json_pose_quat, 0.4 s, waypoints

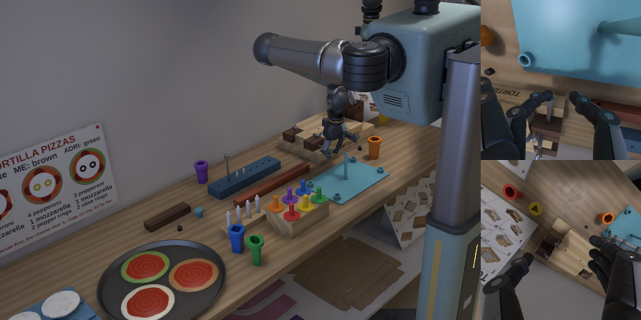R 473 -354 320, 0 0 -100, -64 77 0, 90, tips 0 -54 145, 23 53 146, 0 53 146, -23 53 147. L 402 -50 65, 20 -13 -97, -1 99 -14, 25, tips 0 22 145, 23 -103 129, 0 -21 147, -23 -102 129. Base. Camera -667 1262 949, 68 -56 -47, -66 -74 -8
{"right": {"position": [0.473, -0.354, 0.320], "rotation": [0.000, 0.342, -0.940, 0.002], "gripper": 0.090, "thumb": [0.000, -0.054, 0.145], "index": [0.023, 0.053, 0.146], "middle": [0.000, 0.053, 0.146], "ring": [-0.023, 0.053, 0.147]}, "left": {"position": [0.402, -0.050, 0.065], "rotation": [0.098, -0.010, 0.993, -0.068], "gripper": 0.025, "thumb": [0.000, 0.022, 0.145], "index": [0.023, -0.103, 0.129], "middle": [0.000, -0.021, 0.147], "ring": [-0.023, -0.102, 0.129]}, "base": [0.000, 0.000, 0.000]}

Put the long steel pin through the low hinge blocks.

{"right": {"middle": [0.000, 0.054, 0.146], "ring": [-0.023, 0.052, 0.147]}, "left": {"position": [0.407, -0.050, 0.065], "gripper": 0.026, "index": [0.023, -0.102, 0.130], "ring": [-0.023, -0.102, 0.130]}}
